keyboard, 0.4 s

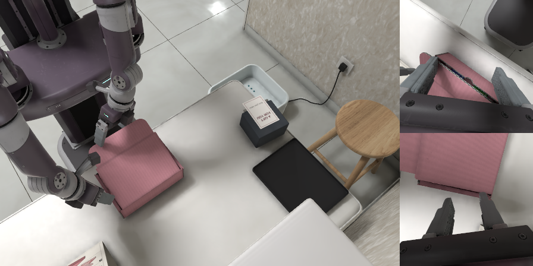R -254 947 315, 32 94 15, 85 -21 -48, 44. L -243 912 499, -33 91 -24, 50 38 78, 94. Base. Camera 1754, 2 88 48, 100 -2 0

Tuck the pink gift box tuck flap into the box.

R> d92 f15 s36 k3 e23 j6 L> a3 f23 w5
